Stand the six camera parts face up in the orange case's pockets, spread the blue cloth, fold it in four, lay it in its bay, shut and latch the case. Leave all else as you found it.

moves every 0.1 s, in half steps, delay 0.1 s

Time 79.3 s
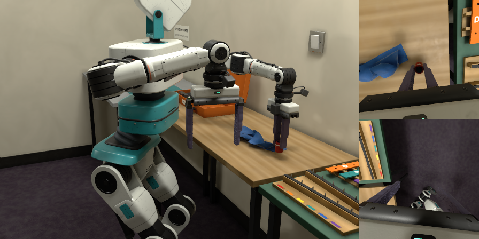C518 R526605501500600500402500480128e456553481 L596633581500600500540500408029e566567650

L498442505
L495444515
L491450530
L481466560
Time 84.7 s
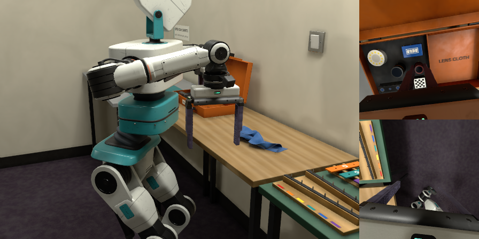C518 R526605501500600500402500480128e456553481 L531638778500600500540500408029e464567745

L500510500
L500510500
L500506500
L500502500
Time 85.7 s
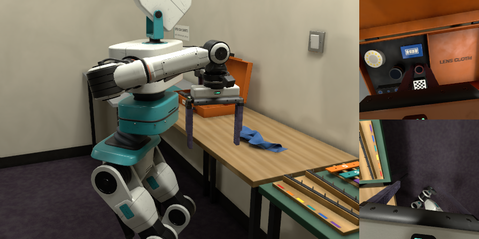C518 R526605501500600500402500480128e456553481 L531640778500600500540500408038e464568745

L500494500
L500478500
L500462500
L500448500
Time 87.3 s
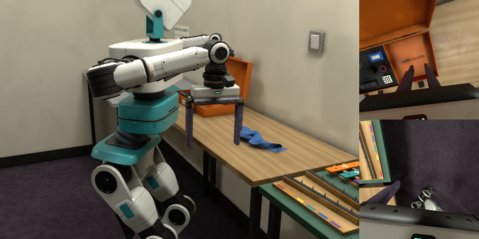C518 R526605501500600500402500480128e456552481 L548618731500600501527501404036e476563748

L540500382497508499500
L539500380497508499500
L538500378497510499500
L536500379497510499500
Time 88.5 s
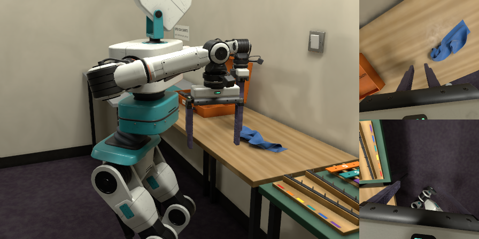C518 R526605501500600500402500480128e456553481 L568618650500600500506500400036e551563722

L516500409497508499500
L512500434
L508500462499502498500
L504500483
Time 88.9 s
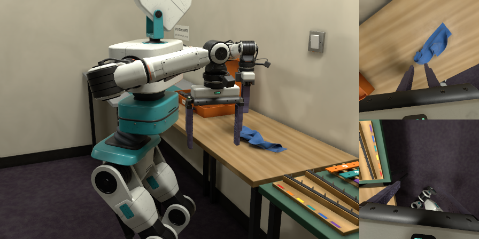C518 R526605501500600500402500480128e456553481 L570618635500600500502500400036e560563708

L503500497
hold
hold
B500500502
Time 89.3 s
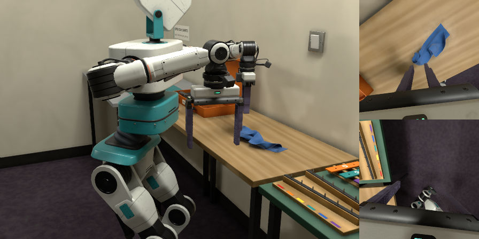C518 R526605501500600500402500480128e456553481 L570618634500600500502500400036e560563707

B501500511
B502500524
R503500501 B504500538
L501500502 B506500550
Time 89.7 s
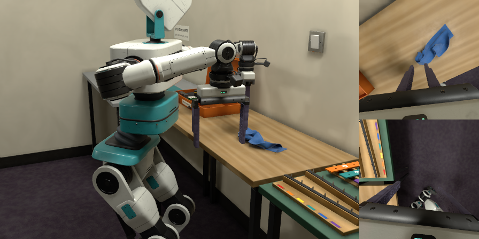C518 R535605506500600500404500473128e466553480 L570618641501600500509500400036e555563714

R503500501 B507501560
L499500503 B508501567
B508500570
R501500502 B508500571
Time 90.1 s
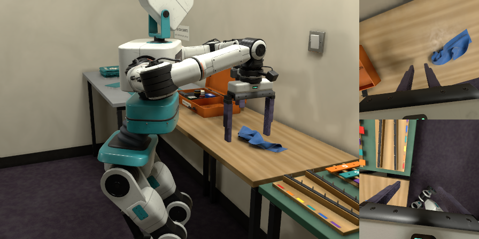C518 R560605523500600500411500454128e498553484 L566618663501600500529500404036e537563731

B507501568
B507501563
L500500500 B506500554
R499500498 B505500544
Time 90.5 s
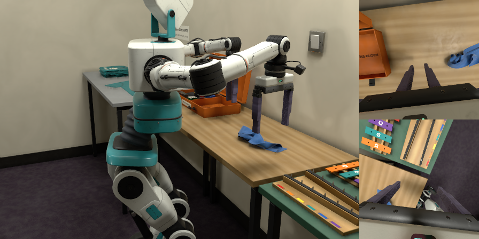C518 R580605544500600500422499438128e526552493 L559618682501600500547500412036e516563743

R498500496 L501500497 B504500531
B502500517
R498500496 L501500497
hold
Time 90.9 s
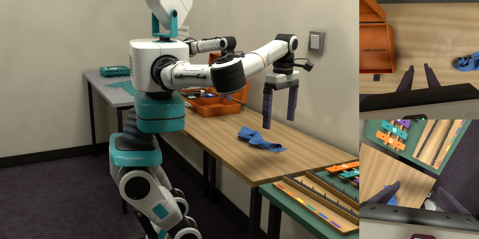C518 R585605551500600499426499433128e535553497 L556618687501600500552500415036e510563746

hold
R501500502
hold
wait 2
R505506511500492500460 L502502488500508500494
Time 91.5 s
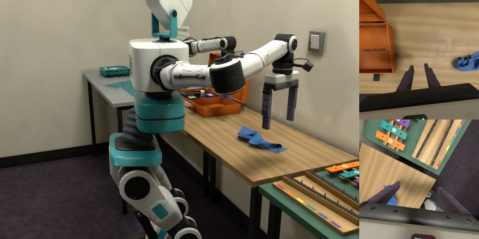C518 R585605550500600500426500433128e534553497 L556618687500600500552500415036e510563745

R510514524500482500460 L503506477500516500500
R517526541500468500460 L507512460500528500500
R524536557500456500500 L511516443500538500500
R528542568502446499500 L514518429500548500500
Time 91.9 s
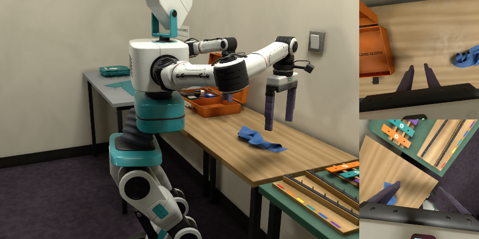C518 R588609557500600500439499420118e541552502 L557620680500600500537500407030e517564741

R531544574502442499460 L513520423500554500500
R531546576502440499460 L514520418500556500500
R532546578502440499470e553504560 L515520420498556501500
R532546578501440497500e550506564 L515522420498554501500
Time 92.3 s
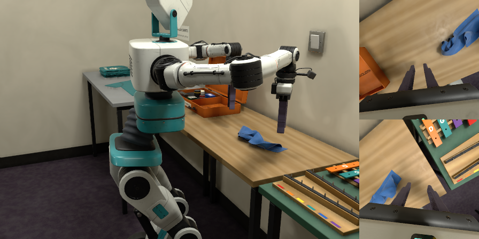C518 R595619574499600500480500402038e553553514 L560624663500600500497500400030e529567728

R532546578501440497500e547514565 L514522418500554500500
R532546578502440499500e544518569 L516520418499556498500
R533546575502442499500e537516567 L515520420499556498500
R529542570501446497500e533520569 L515520420499556498500
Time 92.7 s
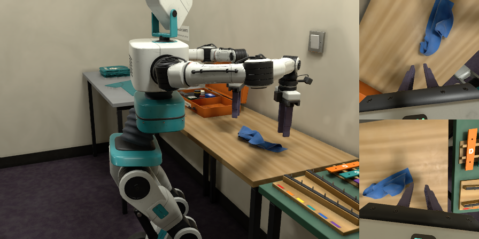C518 R602629591499600500527500404037e563557530 L563629645499600501455500411030e539569713

R525538561501452497500e525520559 L515520420497554499500
R519526546501464497500 L513518427498550501500
R512518530501478497500 L511516439500542500500
R508508514502488499500 L507512454499530498500
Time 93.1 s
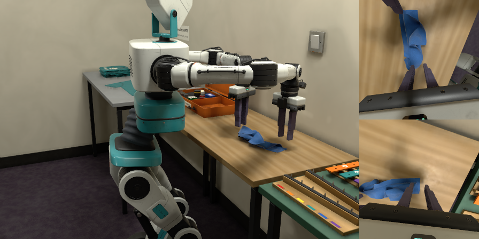C518 R607637603500600500556500417037e567560540 L566633628499600500424499435030e544570697

L505508470499520498500
L503504486499510498500
hold
hold
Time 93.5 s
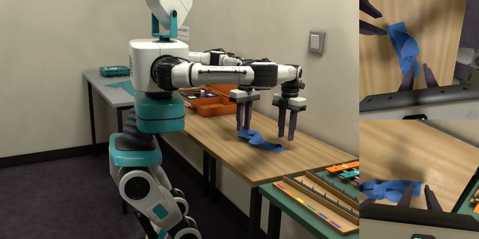C518 R607638604500600500559501419037e568560541 L567635623500600501416500446030e545571694

hold
hold
R501510502500496500500
R503520503500490500500
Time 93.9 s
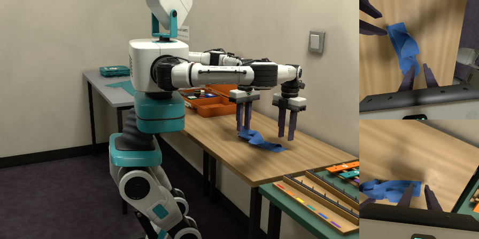C518 R607638604500600500560501420037e568561541 L567635623500600500416500446030e545571694

R503528503500488500500
R503530503500490500500
R503530501501494502500
R502528499
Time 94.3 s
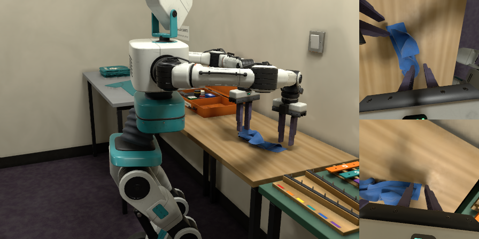C518 R608645605499600500566501424037e568564542 L567635623500600500416500446030e545571694

R500524500
R500520500
R500512500
hold
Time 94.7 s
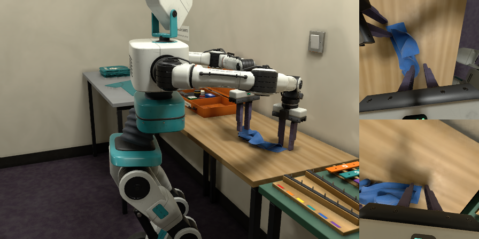C518 R608649605499600501566501425037e568566543 L567635623500600500416500446030e545571694

R500504500500500500463
hold
hold
hold
R499504498499500498500
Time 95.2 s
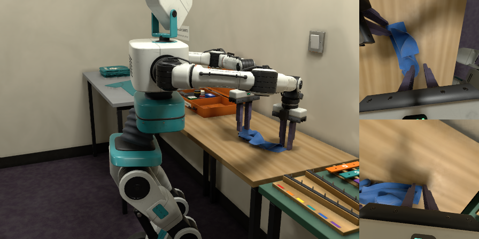C518 R608648605499600501566502425004e568566543 L567635623500600500416500446030e545571694

hold
hold
hold
hold
R499502498503504503500 L506500493
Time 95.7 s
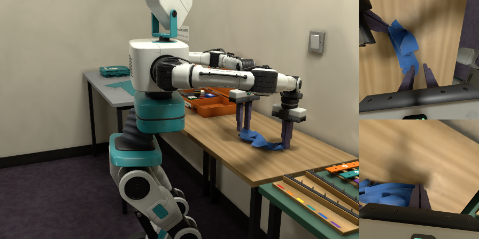C518 R608648605500600501566501425002e568566542 L567635623500600500416500446030e545571694

R499502498509508507500 L510500483498496501500
R501500497515514511500 L516502472498492501500
R499496498519520514500 L523504462500490500500e507490458
R500494500524524516500 L527504456500490500500e506492448
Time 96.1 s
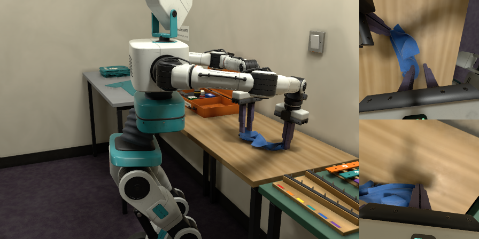C518 R608648604493599512557514419002e567568538 L571635617499600500419499441030e546570688

R500492500524524516500 L527502454500490500500
R500494500521520513500 L521510463499490498500
R500496500515514509500 L515520474499492498500
R501496502 L508528488
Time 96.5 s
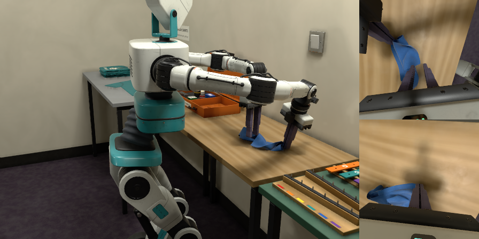C518 R608647604486595528542531415002e565571533 L575638609499600500423499436030e546571678

R501498502501502502500 L503532497
R500500500 L502534499
L500536500
L500532500
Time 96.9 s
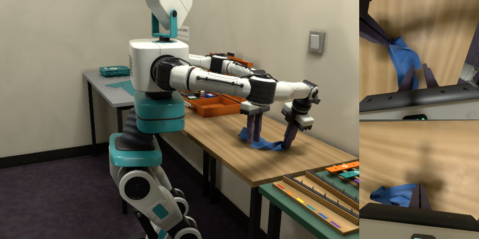C518 R608647605486595529541532415002e565571533 L576645608500600500424500436030e545575677

L500526500
L500514500
L500508500500500500470
hold
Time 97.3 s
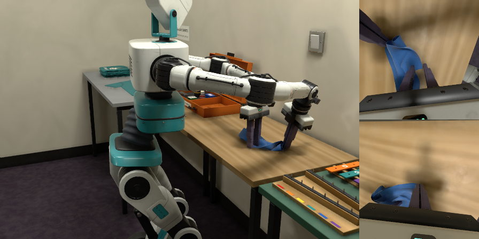C518 R608647605486595529541532415002e565571533 L576648608500600500424500435030e545577676

hold
hold
hold
hold
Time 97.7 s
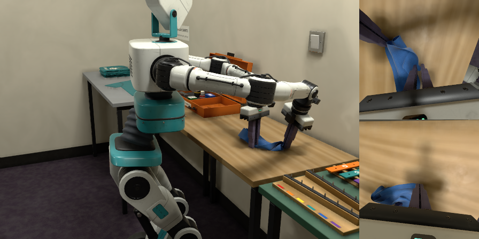C518 R608647605486595529541532415002e565571533 L576648608500600500424500435002e545577676

hold
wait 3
R503488501500506500500 L497492508
R504472505499514498500 L494476516500502500500
R505452507497522497500 L494454528499504498500
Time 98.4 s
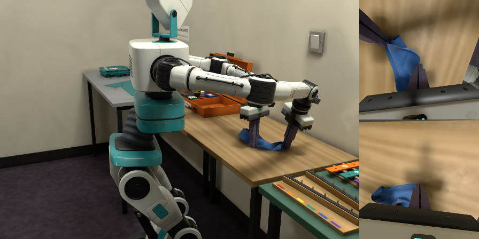C518 R609645605487595529538532413002e564570532 L576647609500600500423500436002e545576679

R506436508497528497500 L494436537502506499500e502462542
R508428510497530497500 L493428542502506499500e503456538
R510426509495532498500 L493426542502506499500e499460539
R510426509495534498500 L492426544502506499500e497462540
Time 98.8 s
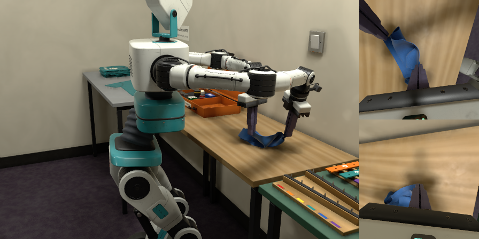C518 R610631606496596528520528406002e564561531 L574633618502600500421502439002e546567688

R509426511497534497500 L493426546504506498500
R510426509497534497500 L498426548503506497500
R513426510497534497500 L503426549503506497500
R514426512499536498500 L510426554505508496500
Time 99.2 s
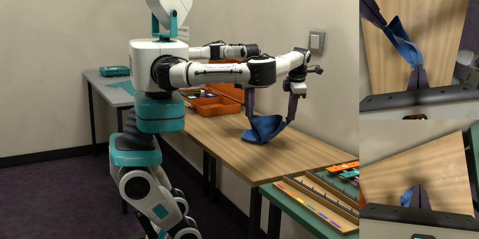C518 R613614608505597525495525403002e564553532 L574616628505600501418505443002e544559697

R516424513501538497500e498454516 L518424560506508493500e482442540
R520424511500538496500 L524424564505506491500e477432540
R521426513500536496500 L528424566505506491500e474436537
R521426513503538497500 L531426569505508491500e470438536
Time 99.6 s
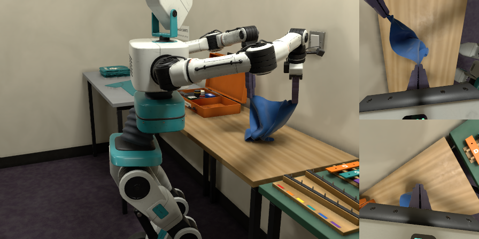C518 R616597611514596522468526409002e564543537 L578599641511599504416511448002e539546706

R521426513503538497500 L533426569507508491500e469442530
R521426513503538497500 L532424567507506491500e468446526
R522428512503538497500 L533426569507506491500e467450525
R523434514505538496500 L538432571506506489500e471464523
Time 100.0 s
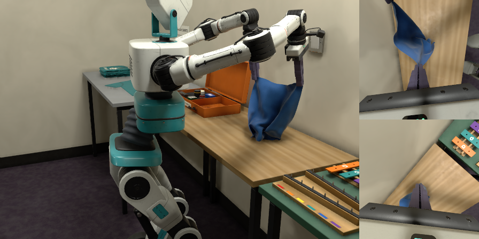C518 R621580614523596519444529422002e563534544 L585582657518598508414519453002e532534713

R525444518507538495500 L543442573507506486500e476478521
R527458519508538494500 L548454573509506485500e482488520
R529470518508536494500 L551466570510506487500e484496520
R529480518511534495500 L552478567510506487500e486500519
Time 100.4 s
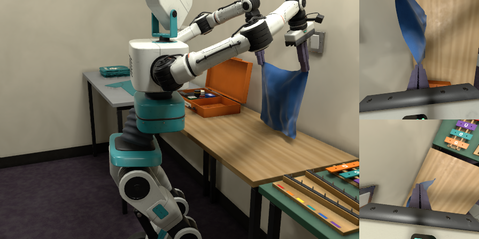C518 R627569618531594516425534443002e562529552 L595570673527595512414530459002e528530717

R527488519511530495500 L551488561507506486500e490502517
R521494515509522496500 L541492548506504489500
R514496512507516497500 L526494532505502491500
L513498516
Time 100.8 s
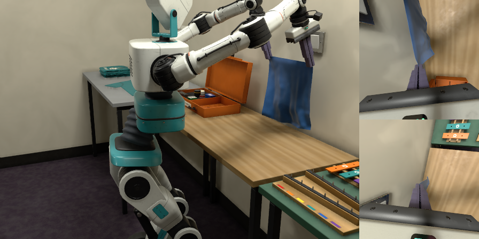C518 R632566622536592516416540462002e562529556 L605567685536592515415539464002e526531720

L503500507502500499500
hold
hold
hold
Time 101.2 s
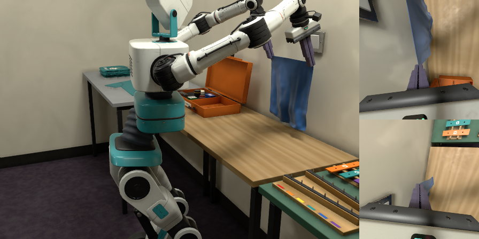C518 R632566622537591517416541465002e562529556 L606567686537592515415540465002e526531720

hold
hold
hold
hold
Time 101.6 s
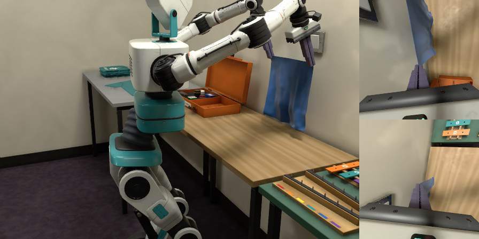C518 R632566622537591517416541465002e562529556 L606567686537592515415540465002e526531720

hold
hold
hold
hold
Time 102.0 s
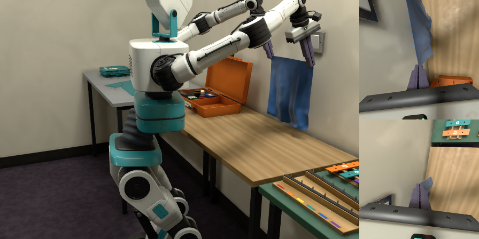C518 R632566622537591517416541465002e562529556 L606567686537592515415540465002e526531720

hold
hold
R492510490498502501500 L486508497
R479520485497502503500 L473518492499500503500
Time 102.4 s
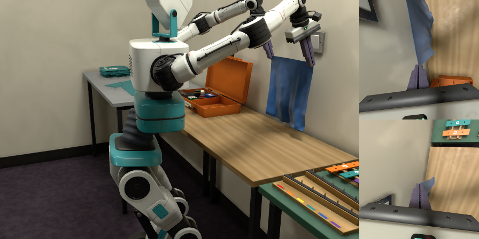C518 R632566622537591517416541465002e562529555 L606567686537592515416540464002e526531721

R463532479495500504500 L459532485499500507500
R450544473494500507500 L446542479499498509500
R443554467493500509500 L436550477498498510500
R439558467494500511500 L434554476496498512500
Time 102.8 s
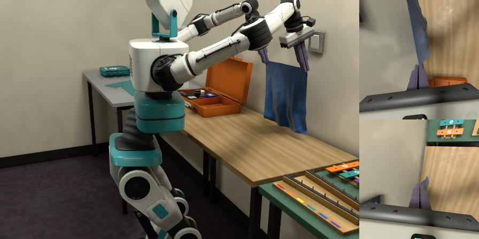C518 R623574618534593514414537464002e561531546 L596575682534593514414537464002e524535725

R437562468493500514500 L434560476497498514500e492516518
R438568465493500514500 L431566475495500515500e492518518
R437570468493500514500 L431568475494500516500e496524517
R437570468492500516500 L434570476494498518500e501528513
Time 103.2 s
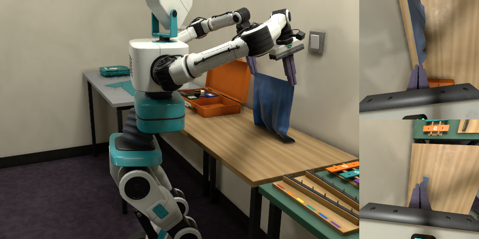C518 R609588612526596511411528463002e561535536 L582588676526596510411528463002e523539730

R437572468492500516500 L434572476494498518500e502528510
R437572468492500516500 L433572474494500518500
R437572468492500516500 L433570474495500515500
R437572468492500516500e497520477 L434572476495498515500
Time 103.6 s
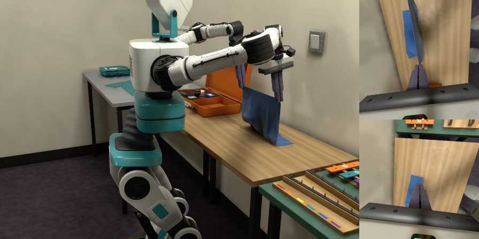C518 R595603606515599506409516462002e560541531 L568603670515599506409516462002e523546732

R437570468492500516500 L432572476494498518500
R435570469492500516500 L431570475494500518500
R435570469491498515500 L431570475494500518500
R437570468493498514500 L434570476494500518500
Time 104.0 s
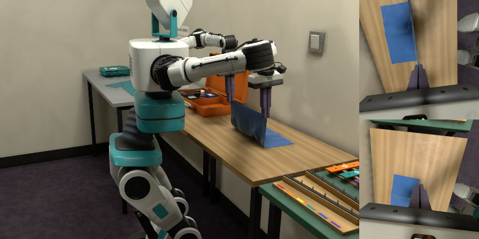C518 R582619600504600501408504462002e560546527 L554619664504600502408505461002e524553733

R437570468494500516500 L434570476494500518500e504532500
R437568468492500516500e499526487 L432568476494500516500e505534496
R439564469491500515500 L436564477495500515500
R444558474494500511500 L440558480495500515500
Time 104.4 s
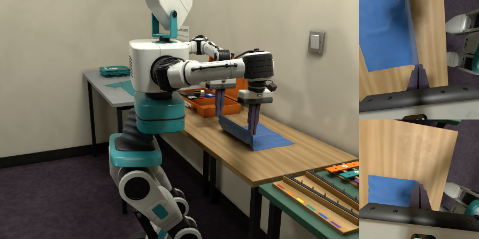C518 R568633595493600497408492462002e560552524 L541633658493600497408493461002e526561732

R453546476496498510500 L447546483496500512500
R461532479497498508500 L457532485499498507500
R464526480496500506500 L460526486500500506500
R466524481 L462524487500500504500
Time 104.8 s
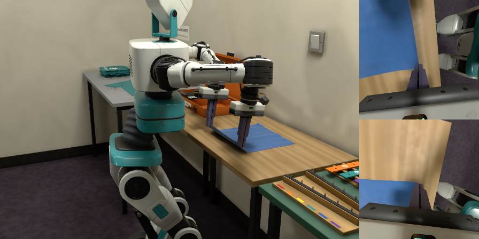C518 R558642591486599495409485462002e559557522 L531643654487599494409486461002e527567731

R469522483497498503500 L465520489500500504500
R474516485 L470516491500500504500
R485510489 L481510497
R493504494
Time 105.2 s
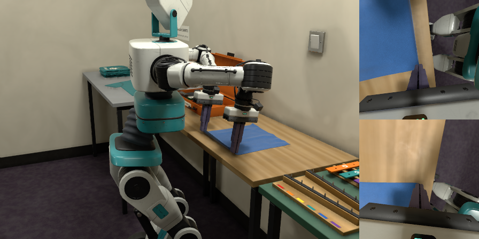C518 R552646588485599494409484462002e558558520 L525646652485599493409484462002e527570730

L494500502
hold
R500500496498500501500
hold
R500500500500500500500 L500500500500500500500
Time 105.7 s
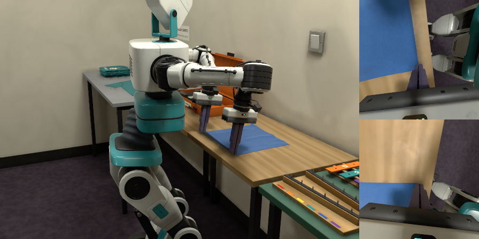C518 R552647588484599494409483462002e558559520 L525647652485599493409483462002e527570730

hold
hold
hold
R500500500500500500500 L500500500500500500500
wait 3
R500500500500500500518 L500500500500500500518
hold
hold
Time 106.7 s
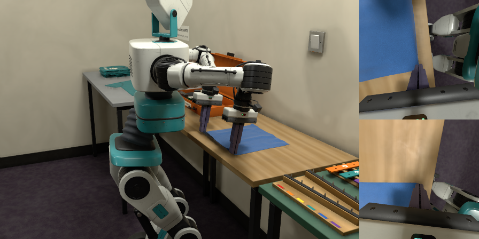C518 R552647588485599495409484463002e558559520 L525647651486599493409484462002e527570730

hold
hold
L500500500
hold
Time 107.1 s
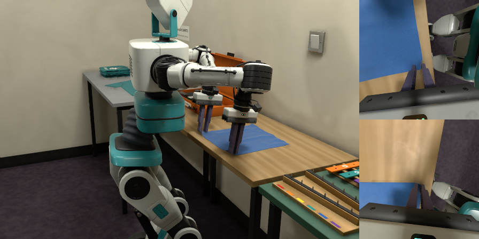C518 R552647588485599494409484463020e558559520 L525647651486599493409484462020e527570730

hold
R497500497 L496500500501500502500
R485498489496498502500 L481498495502500504500
R471492482 L468492490
R467480483 L465480489
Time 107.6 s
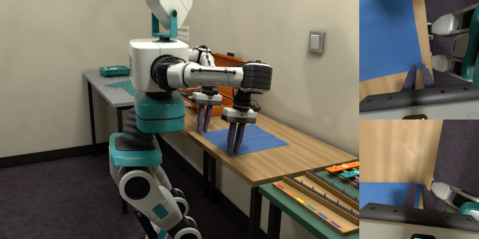C518 R550646587484598493409483462020e557558519 L523646651484598493409483462020e528570729

R473466487500500500520 L472466490500500500520
R492448497 L490448496
R515440509500500500500 L515440505502500499500
R549458523501500497500 L550456522501500497500
